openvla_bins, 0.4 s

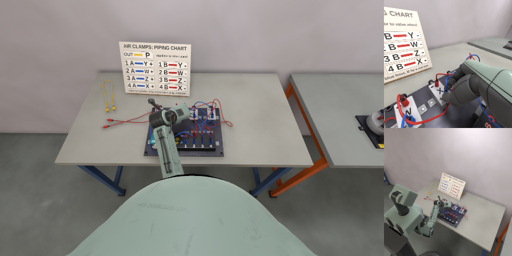R -85 -75 934, -24 13 96, 85 -45 27, 0, tips 18 44 149, 22 69 150, 8 53 78, -13 50 69. Base. Head 0 56. Camera 811, 0 -56 -83

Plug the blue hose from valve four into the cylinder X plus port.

128 132 135 128 128 128 0 128 128 128 128 128 128 128 128 128 128 130 127 128 128 128 128 128
